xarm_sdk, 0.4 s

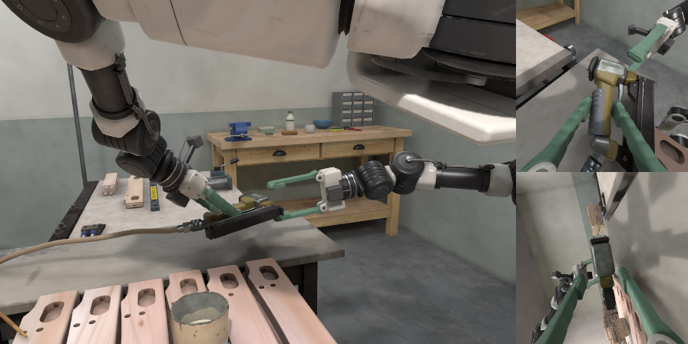R 640 174 95, 29 95 -14, -7 -12 -99, 62. L 659 294 81, 20 -73 -66, -95 -30 5, 39. Camera -81 570 350, 88 -43 -22, -44 -90 -3
right.set_servo_cartesian([640.5, 174.1, 95.0, -97.9, 1.8, -17.0])
right.set_gripper_position(427)
left.set_servo_cartesian([658.8, 294.5, 80.7, 175.6, -48.7, -69.0])
left.set_gripper_position(268)

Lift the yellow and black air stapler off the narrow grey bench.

right.set_servo_cartesian([656.8, 224.1, 84.0, -95.3, 2.5, -16.9])
left.set_servo_cartesian([657.8, 294.5, 84.1, 175.2, -49.1, -68.5])
left.set_gripper_position(206)
